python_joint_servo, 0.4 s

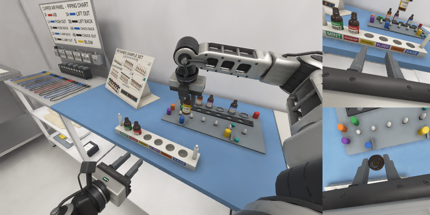R joints 108 71 -96 114 -101 103 102, 416 -382 161, 16 -32 -93, -88 -47 1, 32. L joints 47 28 -86 113 -15 -22 -114, 384 -124 45, 43 -88 -17, -90 -44 0, 41. Torso joints 389. Base. Camera 113 -50 422, 69 -47 -55, -57 -82 0
right.servo_j([1.882, 1.239, -1.681, 1.992, -1.766, 1.792, 1.774])
right.gripper.move(0.032)
left.servo_j([0.813, 0.492, -1.498, 1.979, -0.269, -0.385, -1.996])
left.gripper.move(0.041)
torso.move(0.389)
base.move(0.000, 0.000, 0.000)

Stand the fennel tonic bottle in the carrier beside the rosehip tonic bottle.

right.servo_j([1.861, 0.897, -1.683, 1.909, -1.669, 1.784, 2.044])
right.gripper.move(0.025)
left.servo_j([0.816, 0.492, -1.499, 1.981, -0.266, -0.386, -1.996])
torso.move(0.388)
